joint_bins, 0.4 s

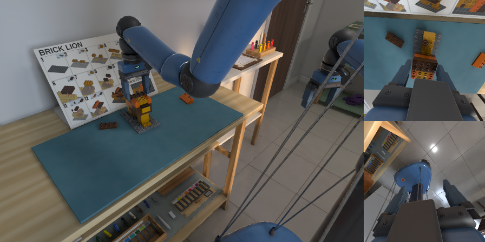R joints 12 -30 132 0 -102 0, 247 -251 105, 0 -1 -100, -21 -98 1, 94. L joints 17 19 86 0 -106 -4, 530 352 128, 0 -1 -100, 22 -98 0, 66. Torso joints 819. Camera -216 516 539, 74 -34 -58, -41 -91 2

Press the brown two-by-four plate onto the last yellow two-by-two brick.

127 128 127 128 128 129 255 129 130 132 128 122 127 178 128
